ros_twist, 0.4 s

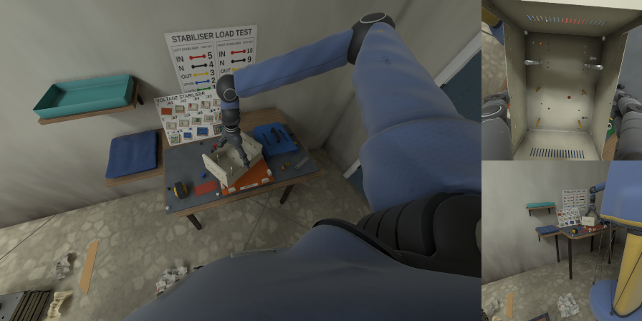R 643 -145 932, 0 0 -100, 88 48 0, 152, tips 0 -100 172, 15 98 174, -15 98 174. Base. Head -17 53. Camera 129 -28 1582, 58 -18 -80, -30 -96 0

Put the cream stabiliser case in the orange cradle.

twist: {linear: {x: -0.058, y: -0.093, z: -0.023}, angular: {x: 0.00, y: 0.00, z: -1.01}}
gripper: {position: 0.152}
thumb: {thumb_x: 0.000, thumb_y: 0.000, thumb_z: 0.000}
index: {index_x: 0.000, index_y: 0.000, index_z: 0.000}
middle: {middle_x: 0.000, middle_y: 0.000, middle_z: 0.000}
cmd_vel: {linear: {x: 0.000, y: 0.000}, angular: {z: 0.000}}
head: {pan: 0.00, tilt: 0.00}
